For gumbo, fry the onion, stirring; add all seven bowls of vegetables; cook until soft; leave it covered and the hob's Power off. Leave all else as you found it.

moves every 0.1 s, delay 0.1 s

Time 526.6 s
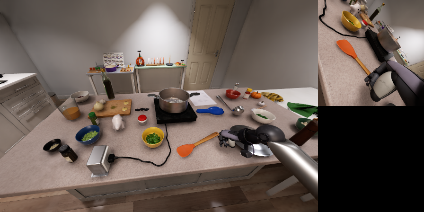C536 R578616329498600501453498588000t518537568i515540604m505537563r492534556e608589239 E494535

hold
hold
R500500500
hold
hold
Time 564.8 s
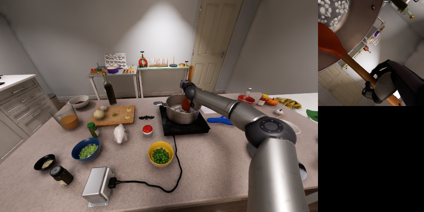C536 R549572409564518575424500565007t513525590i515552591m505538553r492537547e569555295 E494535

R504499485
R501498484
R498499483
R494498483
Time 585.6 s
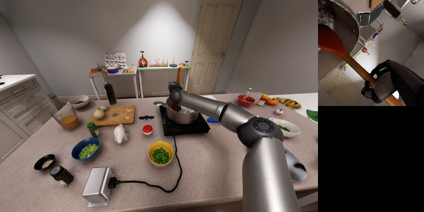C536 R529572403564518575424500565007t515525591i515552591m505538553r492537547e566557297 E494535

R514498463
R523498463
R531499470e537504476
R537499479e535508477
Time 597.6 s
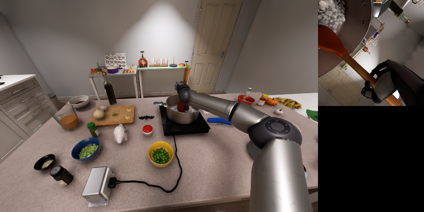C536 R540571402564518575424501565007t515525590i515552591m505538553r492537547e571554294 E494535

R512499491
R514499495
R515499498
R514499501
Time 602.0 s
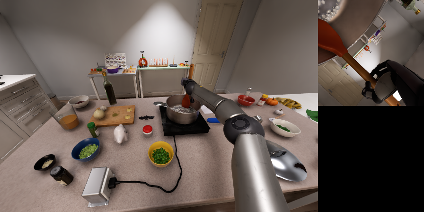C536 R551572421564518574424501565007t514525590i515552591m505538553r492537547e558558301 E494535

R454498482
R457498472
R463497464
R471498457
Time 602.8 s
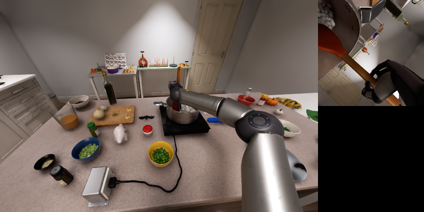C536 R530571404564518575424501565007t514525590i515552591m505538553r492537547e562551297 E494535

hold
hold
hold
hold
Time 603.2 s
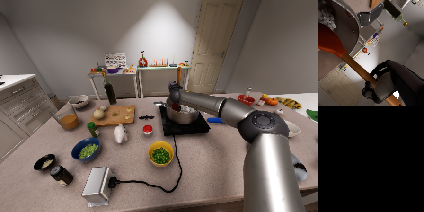C536 R529571403564518574424501565007t514525590i515552591m505538553r492537547e563550296 E494535

hold
hold
hold
hold
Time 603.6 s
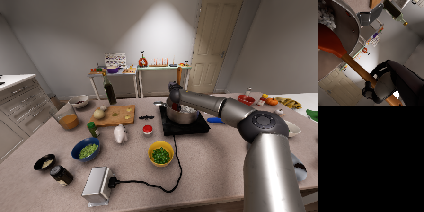C536 R529571403564518574424501565007t514525590i515552591m505538553r492537547e563550296 E494535

R503499486
R509499475e525498487
R518498468
R526498469
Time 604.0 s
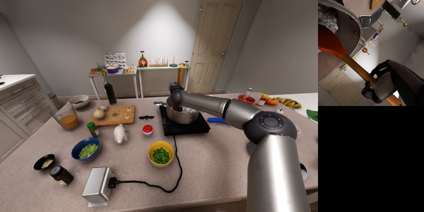C536 R531572399564518574424501565007t514525590i515552591m505538553r492537547e566550294 E494535

R531498477
R535499486
R536499497
R536499506
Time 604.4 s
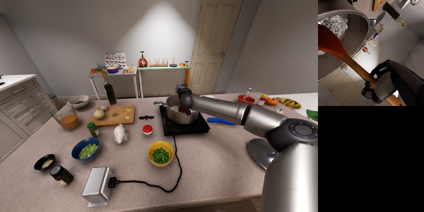C536 R541571392564518575424501565007t514525590i515552591m505538553r492537547e576550288 E494535

R533499515
R529499521
R522499526
R515499528
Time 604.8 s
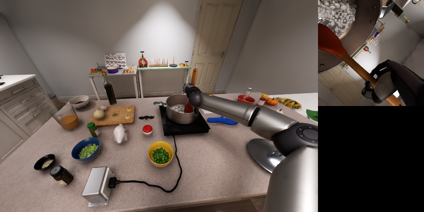C536 R551571397564518574424501565007t514525590i515552591m505538553r492537547e580551287 E494535

R507499528
R500498527
R494499524
R489498521
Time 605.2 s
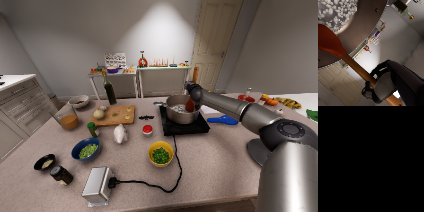C536 R554571406564518574424501565007t514525590i515552591m505538553r492537547e575553290 E494535

R484499515
R481498511
R479499505
R479498500
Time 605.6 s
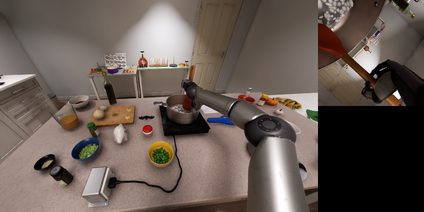C536 R550572411564518574424501565007t514525590i515552591m505538553r492537547e568553295 E494535

R480498495
R482498492
R484498489
R485498486
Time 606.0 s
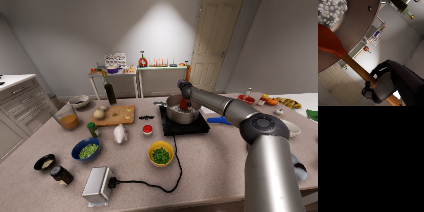C536 R545572411565518574424501565007t514525590i515552591m505538553r492537547e565553296 E494535

R488498484e508499496
R491499483e510499495
R495499483
R498499483
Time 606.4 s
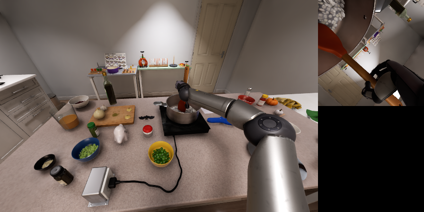C536 R541572406564518574424501565007t514525590i515552591m505538553r492537547e567552295 E494535

R500499484
R503498485
R506498486
R510499488
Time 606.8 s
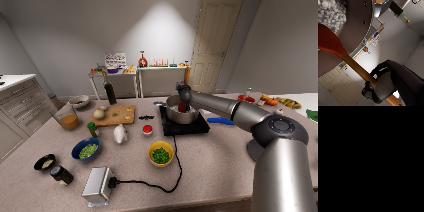C536 R541572402564518575424501565007t514525590i515552591m505538553r492537547e571551293 E494535

R512499491
R515499494
R517499498
R519499502
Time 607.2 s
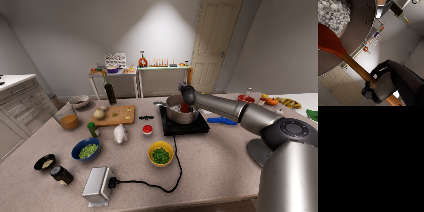C536 R545572399564518575424501565007t514525590i515552591m505538553r492537547e575551290 E494535

R519499507
R519498511
R516499516
R513498520
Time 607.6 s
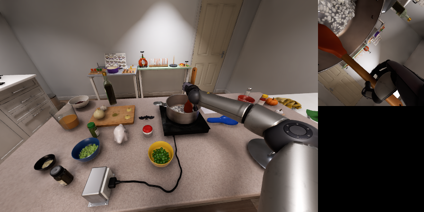C536 R550572401564518574424501565007t514525590i515552591m505538553r492537547e576552289 E494535

R508499524
R503498527
R497499527
R490499526
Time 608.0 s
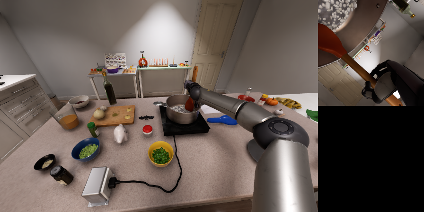C536 R554572408564518574424501565007t514525590i515552591m505538553r492537547e572553293 E494535

R481499522
R474498518
R468498511
R464498503
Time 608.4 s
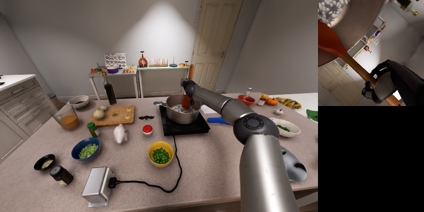C536 R550572416564518574424501565007t514525590i515552591m505538553r492537547e563555298 E494535

R461498494
R460498484
R462498474e504491495
R466499466
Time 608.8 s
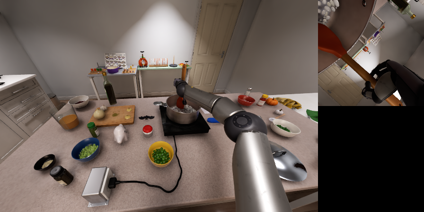C536 R538572415564518574424501565007t514525590i515552591m505538553r492537547e557554300 E494535

R475499459
R484498455
R496498453
R507499454
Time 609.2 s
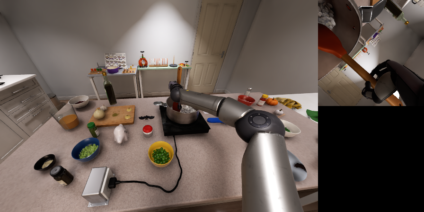C536 R530572403564518575424501565007t514525590i515552591m505538553r492537547e562550296 E494535

R518499459
R527499466
R535498476
R541499486
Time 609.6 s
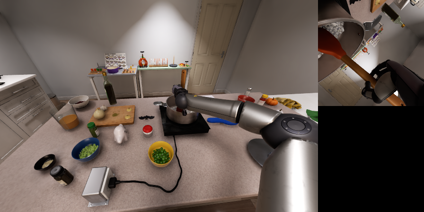C536 R535572392564517575424500565007t514525590i515552591m505538553r492537547e572547290 E494535

R544499498e529511483
R545499508
R543499519
R539499528
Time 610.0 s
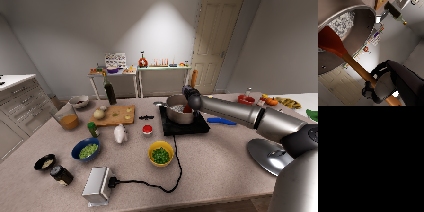C536 R548571390564518575424500565007t514525590i515552591m505538553r492537547e581550284 E494535

R532499536
R524499542
R515499545
R505499546
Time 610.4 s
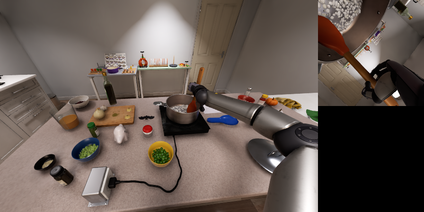C536 R559572401564518574424501565007t514525590i515552591m505538553r492537547e580552286 E494535

R493499544
R482498540
R471498532
R464497524
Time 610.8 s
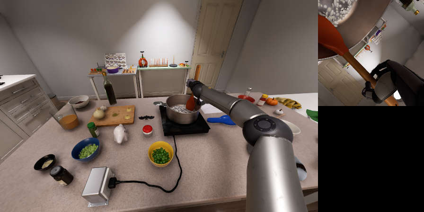C536 R558572416565518574424501565007t513525590i515552591m505538553r492537547e567554295 E494535

R458497512
R455498501
R455498488
R458498478
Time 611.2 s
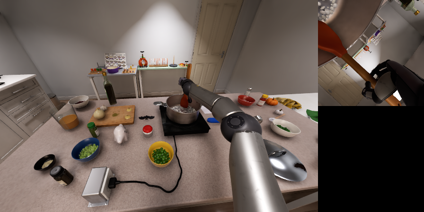C536 R546572420564518574424501565007t514525590i515552591m505538553r492537547e555556301 E494535

R464498470
R471498464
R480498461e523485485
R488498462
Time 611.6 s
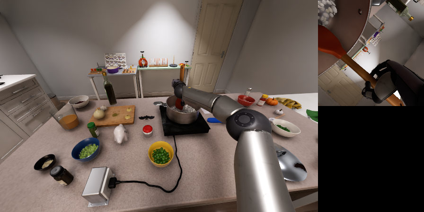C536 R535572412564518574424501565007t514525590i515552591m505538553r492537547e557551298 E494535

R494498471
hold
hold
hold
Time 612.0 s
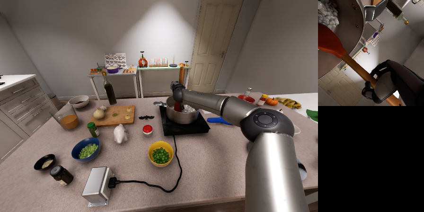C536 R533571404564518575424500565007t514525590i515552591m505538553r492537547e563548295 E494535

hold
Rt505523487
hold
hold
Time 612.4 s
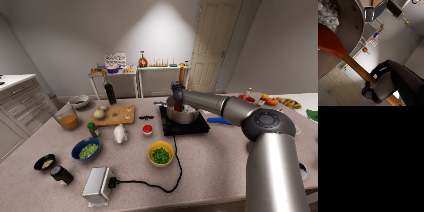C536 R533571403564518574424501565007t515525590i515552591m505538553r492537547e563547294 E494535

hold
hold
hold
hold
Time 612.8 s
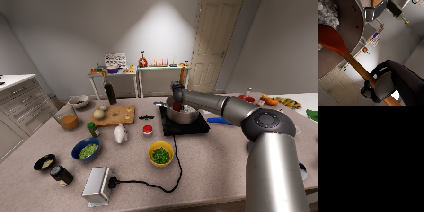C536 R533571403564518574424501565007t516525591i515551591m505538553r492537547e563547294 E494535

hold
hold
hold
hold
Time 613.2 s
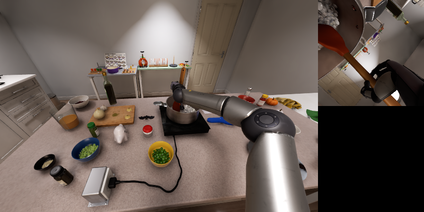C536 R533571403564518574424501565007t516525591i515551591m505538553r492537547e563547294 E494535

hold
hold
hold
hold
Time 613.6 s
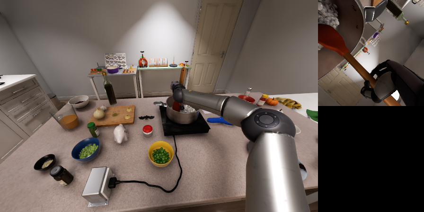C536 R533571403564518574424501565007t516525591i515551591m505538553r492537547e563547294 E494535

Rt501523487
hold
hold
hold
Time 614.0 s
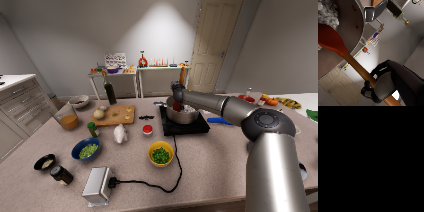C536 R533571403564518574424501565007t515525591i515552591m505538553r492537547e563547294 E494535

hold
hold
hold
hold
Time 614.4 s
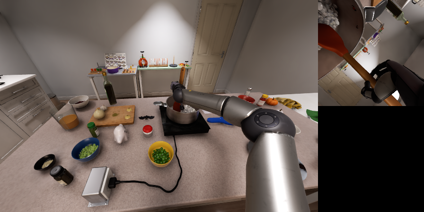C536 R533571403564518574424501565007t515525591i515552591m505538553r492537547e563547294 E494535

hold
R503499508
R508499517
R514499523
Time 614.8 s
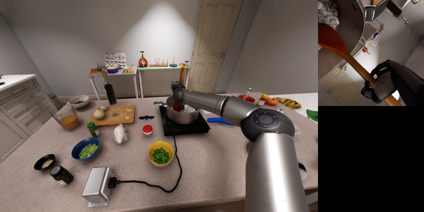C536 R534571404564518574424501565007t515525591i515552591m505538553r492537547e563548295 E494535

R518499522
R521498516
R524498510
R524498503
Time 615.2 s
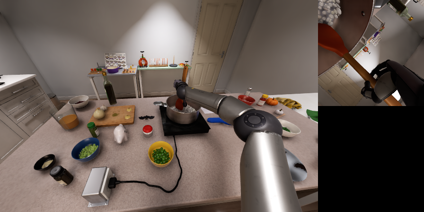C536 R540572411564518574424501565007t515525591i515552591m505538553r492537547e561550297 E494535

R523498497
R519498491
R516498486
R512498482
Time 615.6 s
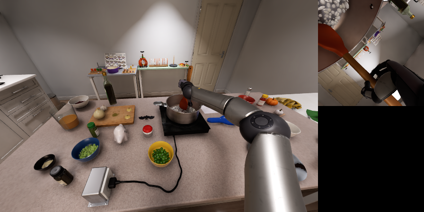C536 R546572411564518574424501565007t515525591i515552591m505538553r492537547e564551295 E494535

R508498480
R503498478
R499498478
R494499478
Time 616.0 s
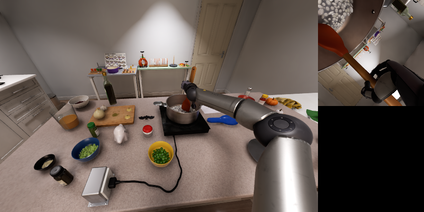C536 R549571405564518575424501565007t515525591i515552591m505538553r492537547e570549292 E494535

R492499479
R489499481
R487499483
R484499486
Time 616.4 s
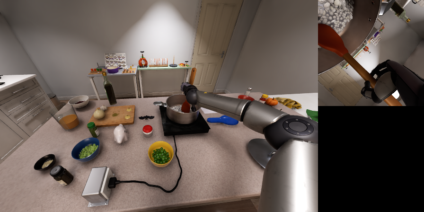C536 R547571399564518574424501565007t515525591i515552591m505538553r492537547e574548289 E494535

R483498488
R482499491
R482499494e495500503
R481499498
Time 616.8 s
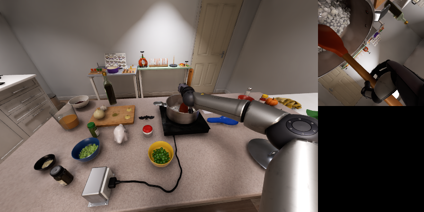C536 R543571396564518574424501565007t515525591i515552591m505538553r492537547e574546288 E494535

R482499501
R484499505
R486499509
R490499513
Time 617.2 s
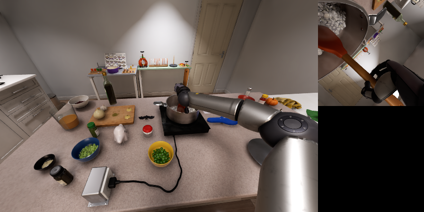C536 R538571396564518574424501565007t515525591i515552591m505538553r492537547e571546290 E494535

R493499517
R498499519
R502498521
R508499521
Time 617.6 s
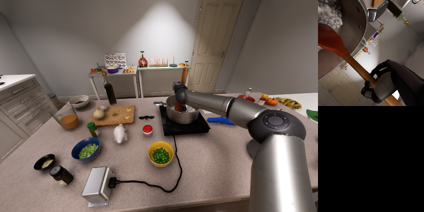C536 R536571401565518574424501565007t515525591i515552591m505538553r492537547e566547293 E494535

R513498520
R519499518
R523498514
R527498509
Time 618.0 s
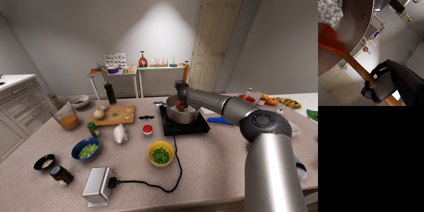C536 R540571409564518574424501565007t515525591i515552591m505538553r492537547e563549295 E494535

R529499502
R529498494t501523487
R528498487
R524498478
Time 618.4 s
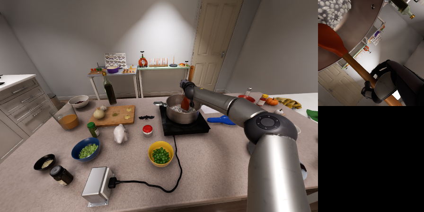C536 R549571410564518574424501565007t514525591i515552591m505538553r492537547e566550294 E494535

R519498471
R511498464
R502498460
R492499457e527499477
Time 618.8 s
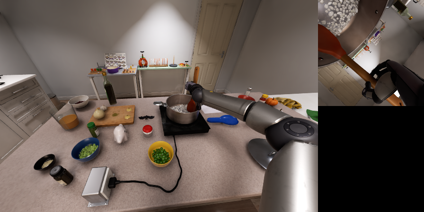C536 R555571403564518574424501565007t513525590i515552591m505538553r492537547e575549288 E494535

R482499457
R472499461
R464499466
R457499476
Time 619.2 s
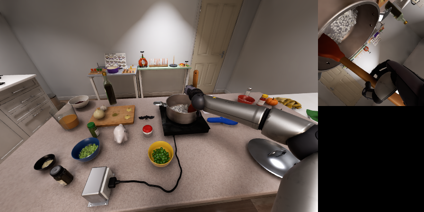C536 R550571389564518575424500565007t513525591i515552591m505538553r492537547e582549282 E494535

R453499486
R453499498
R456500509
R461500520
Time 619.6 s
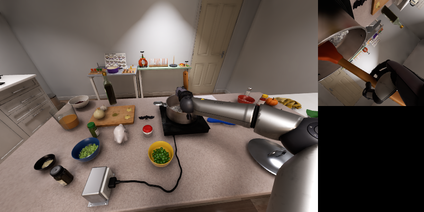C536 R538571385564517575424501565007t512525591i515552591m505538553r492537547e578545284 E494535

R468499529
R477499537
R487499542
R498499545
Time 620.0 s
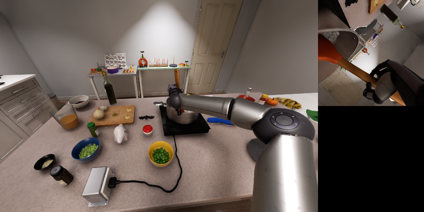C536 R528571394565518574425501566007t511525590i515552591m505538553r492537547e567545291 E494535

R508499545t507523487e478518519
R519499543
R529498539
R537498532
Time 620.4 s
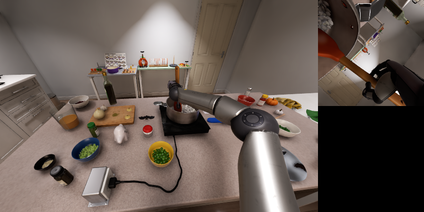C536 R530572408565518574424501566007t512525591i515552591m505538553r492537547e559549297 E494535

R542498523
R544498513
R546498503
R544498491
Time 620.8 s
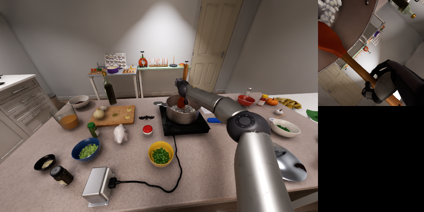C536 R541572416564518574424501565007t514525591i515551591m505538553r492537547e558553299 E494535

R539498481
R530498470
R520499462
R508498457
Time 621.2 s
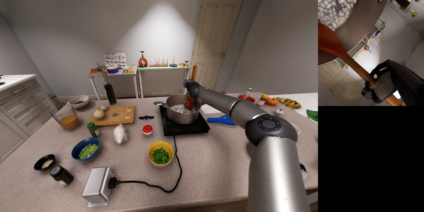C536 R555571411564518574424501565007t514525591i515551591m505538553r492537547e568553294 E494535

R498498455
R487498456e527498477
R479499460
R472499466
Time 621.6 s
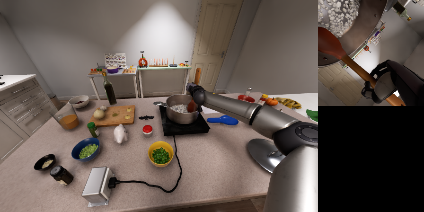C536 R555571398564518575424500565007t514525591i515551591m505538553r492537547e579551286 E494535

R467499474
R464499482
R464499491
R466499500
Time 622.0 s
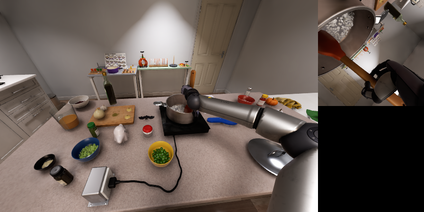C536 R545571390564517575424501565007t514525591i515551591m505538553r492537547e581549284 E494535

R470500507
R475499513
R481499518
R487499521
